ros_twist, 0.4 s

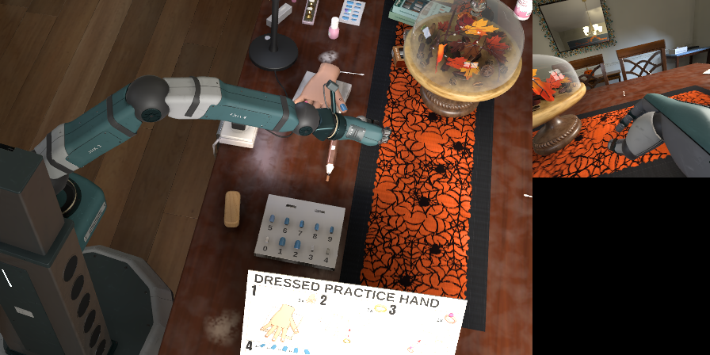R 472 -694 119, 76 -27 -59, -32 -95 2, 7, tips 15 31 125, 16 63 125, 7 44 74. Base. Camera -786 -795 1615, 55 17 -81, 33 -95 2

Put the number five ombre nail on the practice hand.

twist: {linear: {x: -0.019, y: -0.024, z: -0.001}, angular: {x: 0.01, y: -0.25, z: -0.15}}
gripper: {position: 0.008}
thumb: {thumb_x: 0.000, thumb_y: 0.000, thumb_z: 0.000}
index: {index_x: 0.000, index_y: 0.000, index_z: 0.000}
middle: {middle_x: 0.000, middle_y: 0.000, middle_z: 0.000}
cmd_vel: {linear: {x: 0.000, y: 0.000}, angular: {z: 0.000}}
